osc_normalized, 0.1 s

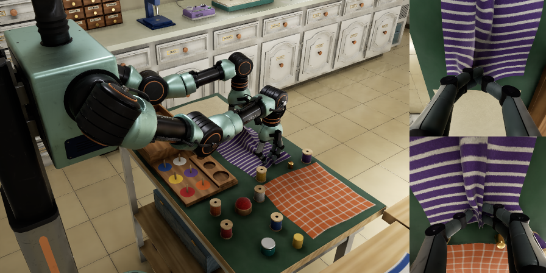R 633 -88 17, 0 0 -100, 100 1 0, 14, tips 0 -17 145, 12 15 146, -12 15 146. L 639 97 64, 0 0 -100, -100 2 0, 0, tips 0 3 144, 12 2 146, -12 -8 146. Base. Camera -103 -879 827, 43 71 -56, 85 -53 -2

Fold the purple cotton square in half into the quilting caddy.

[0.000, 0.000, 0.000, 0.000, 0.000, 0.000, 1.00, 0.000, 0.000, 0.000, 0.000, -0.008, -0.005, 0.000, 0.000, 0.000, 0.000, 0.000, 0.000, 0.000, 0.000, 0.000, 1.00, 0.000, 0.000, 0.000, 0.000, 0.000, 0.000, 0.000, 0.000, 0.000, 0.000, 0.000, 0.000]
